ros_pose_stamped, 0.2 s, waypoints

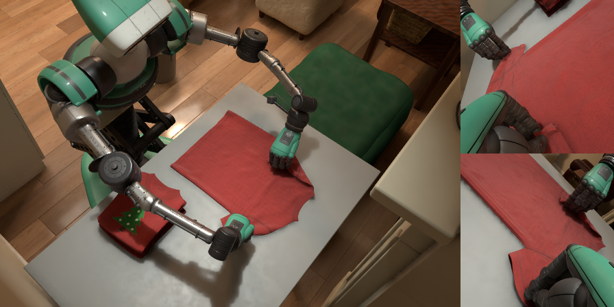R 670 -173 797, 0 1 -100, -19 98 1, 0, tips 14 54 121, 22 48 125, 3 48 126, -13 47 122, -28 49 109. L 625 130 800, 2 0 -100, -9 100 0, 0, tips 18 -48 121, 16 -60 126, 4 -52 124, -12 -51 122, -28 -53 109. Base. Camera 912 -602 1952, -30 47 -83, 80 60 5
right_pose: {position: {x: 0.6700, y: -0.1729, z: 0.7967}, orientation: {x: -0.094, y: 0.996, z: 0.007, w: 0.001}}
right_gripper: {position: 0.0000}
right_thumb: {thumb_x: 0.0136, thumb_y: 0.0537, thumb_z: 0.1209}
right_index: {index_x: 0.0219, index_y: 0.0476, index_z: 0.1248}
right_middle: {middle_x: 0.0032, middle_y: 0.0480, middle_z: 0.1259}
right_ring: {ring_x: -0.0126, ring_y: 0.0469, ring_z: 0.1220}
right_little: {little_x: -0.0277, little_y: 0.0486, little_z: 0.1094}
left_pose: {position: {x: 0.6249, y: 0.1297, z: 0.7996}, orientation: {x: -0.047, y: 0.999, z: -0.001, w: 0.011}}
left_gripper: {position: 0.0000}
left_thumb: {thumb_x: 0.0176, thumb_y: -0.0484, thumb_z: 0.1206}
left_index: {index_x: 0.0157, index_y: -0.0603, index_z: 0.1257}
left_middle: {middle_x: 0.0037, middle_y: -0.0522, middle_z: 0.1237}
left_ring: {ring_x: -0.0124, ring_y: -0.0506, ring_z: 0.1216}
left_little: {little_x: -0.0281, little_y: -0.0534, little_z: 0.1089}
base: {forward: 0.0000, left: 0.0000, turn_left: 0.000}

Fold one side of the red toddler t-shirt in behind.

right_pose: {position: {x: 0.6703, y: -0.1737, z: 0.7943}, orientation: {x: -0.093, y: 0.996, z: 0.006, w: 0.001}}
right_gripper: {position: 0.0004}
right_thumb: {thumb_x: 0.0192, thumb_y: 0.0778, thumb_z: 0.1060}
right_index: {index_x: 0.0186, index_y: 0.0289, index_z: 0.1153}
right_middle: {middle_x: 0.0053, middle_y: 0.0375, middle_z: 0.1200}
right_ring: {ring_x: -0.0126, ring_y: 0.0468, ring_z: 0.1220}
right_little: {little_x: -0.0270, little_y: 0.0484, little_z: 0.1092}
left_pose: {position: {x: 0.6260, y: 0.1266, z: 0.8088}, orientation: {x: -0.047, y: 0.999, z: 0.000, w: 0.011}}
left_thumb: {thumb_x: 0.0192, thumb_y: -0.0713, thumb_z: 0.1076}
left_index: {index_x: 0.0194, index_y: -0.0388, index_z: 0.1173}
left_middle: {middle_x: 0.0045, middle_y: -0.0456, middle_z: 0.1202}
left_ring: {ring_x: -0.0124, ring_y: -0.0505, ring_z: 0.1216}
left_little: {little_x: -0.0280, little_y: -0.0533, little_z: 0.1089}
